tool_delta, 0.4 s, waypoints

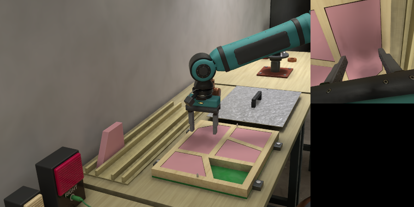R 132 586 1257, 0 100 0, -91 0 41, 72. Base. Camera 646, -2 36 93, 100 6 0

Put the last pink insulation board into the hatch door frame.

R525536473501501444496 B500500500
